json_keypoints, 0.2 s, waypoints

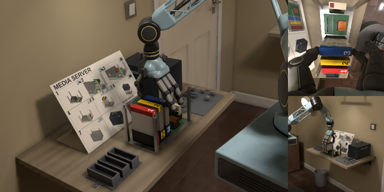R 650 -48 166, -2 -1 -100, -98 -18 2, 94, tips 0 -60 176, 30 94 176, 0 57 178, -30 101 174. Base. Camera -202 776 796, 66 -59 -46, -70 -71 -8
{"arm": {"points": [652.8, -47.4, 285.6, 706.6, -38.1, 164.4, 594.1, -58.4, 166.9], "thumb": [0.0, -60.2, 175.9], "index": [30.3, 94.1, 175.8], "middle": [0.0, 57.4, 177.7], "ring": [-30.3, 101.4, 173.9]}, "base": [0.0, 0.0, 0.000]}

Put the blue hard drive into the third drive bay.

{"arm": {"points": [653.0, -48.3, 288.5, 706.7, -37.6, 167.3, 594.2, -58.9, 169.7], "thumb": [0.0, -74.2, 180.2], "index": [30.3, 91.6, 177.9], "middle": [0.0, 66.8, 182.4], "ring": [-30.3, 92.6, 177.3]}}
